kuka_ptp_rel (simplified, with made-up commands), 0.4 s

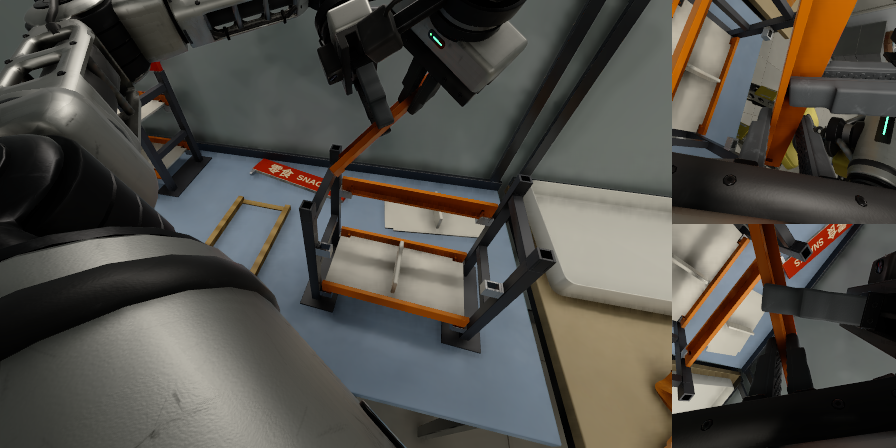R joints 105 -11 -78 78 -98 76 -84, 403 227 381, 34 43 -84, -4 90 44, 7. L joints 100 73 -91 97 -33 91 -12, 369 245 356, -26 -76 -59, -54 -40 74, 26. Torso joints 442. Base. Head 45 49. Camera 95 55 532, 46 46 -75, 71 -71 0

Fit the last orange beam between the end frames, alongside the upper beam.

R: GRIP(0.0)
L: PTP_REL {A1 -0.21, A2 -0.07, A3 -0.02, A4 -0.39, A5 0.40, A6 0.21, A7 -0.19}
L: GRIP(45.5)
